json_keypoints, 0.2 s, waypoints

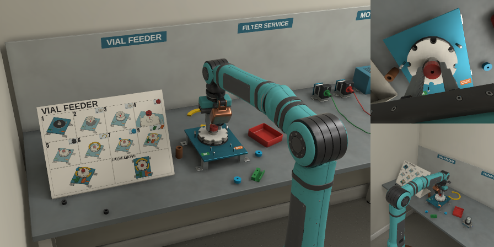R 573 -288 101, -1 1 -100, -65 -76 0, 32. Camera -206 934 1012, 51 -68 -53, -79 -61 2
{"arm": {"points": [573.3, -289.2, 221.0, 589.7, -268.4, 101.0, 555.7, -308.2, 100.9]}}

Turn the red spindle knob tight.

{"arm": {"points": [572.7, -289.4, 221.0, 591.6, -278.4, 101.1, 553.1, -298.0, 101.0]}}
